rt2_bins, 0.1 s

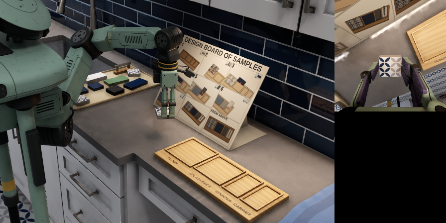R 581 -137 1018, 0 1 -100, -49 -87 -1, 55. Base. Camera -259 -1144 1681, 57 68 -46, 77 -63 3

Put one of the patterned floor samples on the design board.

0 129 107 126 128 128 152 158 128 128 128
